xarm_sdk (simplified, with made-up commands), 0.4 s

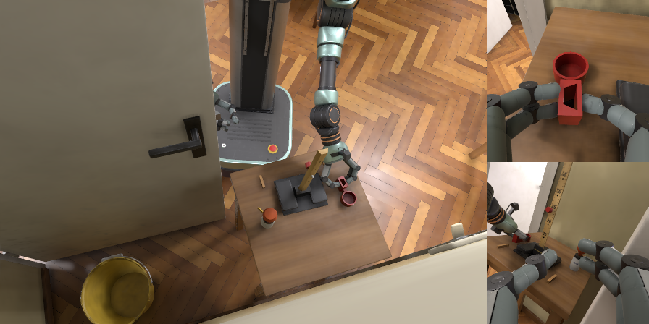R 354 -64 165, 68 73 7, 65 -64 41, 24, tips 0 -21 145, 12 20 147, -12 20 146. L 479 311 24, 73 37 -57, 45 -89 -1, 17, tips 0 19 129, 12 -15 130, -12 -14 130. Base. Camera 875 -9 1141, -37 -1 -93, -7 100 2
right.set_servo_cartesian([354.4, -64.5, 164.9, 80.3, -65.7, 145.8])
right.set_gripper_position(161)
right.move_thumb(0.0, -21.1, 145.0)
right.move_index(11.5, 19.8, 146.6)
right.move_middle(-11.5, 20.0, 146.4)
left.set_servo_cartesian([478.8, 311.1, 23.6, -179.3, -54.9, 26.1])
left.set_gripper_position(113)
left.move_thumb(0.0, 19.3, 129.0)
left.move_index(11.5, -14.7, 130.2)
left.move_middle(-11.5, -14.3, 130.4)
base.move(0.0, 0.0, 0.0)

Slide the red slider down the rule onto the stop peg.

right.set_servo_cartesian([354.4, -64.5, 164.9, 80.2, -65.7, 145.9])
right.set_gripper_position(163)
right.move_thumb(0.0, -20.6, 145.2)
right.move_index(11.5, 20.7, 147.0)
right.move_middle(-11.5, 20.3, 146.0)
left.set_servo_cartesian([479.3, 311.1, 28.9, -179.3, -54.9, 26.1])
left.set_gripper_position(6)
left.move_thumb(0.0, 10.3, 124.9)
left.move_index(11.5, -6.7, 127.2)
left.move_middle(-11.5, -6.3, 127.4)
